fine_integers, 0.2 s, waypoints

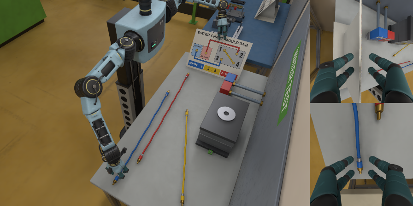R 220 -633 883, 0 0 -100, 100 -2 0, 33, tips 19 -25 131, 19 25 131, -19 25 131, -19 -25 131. L 389 520 1070, 34 -46 -82, 0 -87 49, 34, tips 19 25 131, 19 -25 131, -19 -25 131, -19 24 131. Base. Camera 611 -926 1981, -31 56 -77, 88 47 -1
22033,-63303,88300,22415,22002,-2,3350,1858,-2493,13138,1857,2477,13123,-1857,2475,13123,-1857,-2477,13124,38924,51985,107029,25951,1134,4601,3374,1857,2454,13105,1857,-2541,13080,-1857,-2540,13074,-1857,2446,13076,0,0,0

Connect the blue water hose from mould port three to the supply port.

22041,-63287,88308,22418,22007,8,3380,1858,-2511,13164,1857,2518,13153,-1857,2518,13153,-1857,-2515,13153,38933,53277,109387,25951,1143,4603,3357,1857,2448,13109,1857,-2585,13065,-1857,-2617,13060,-1857,2467,13064,-1,-11,-1
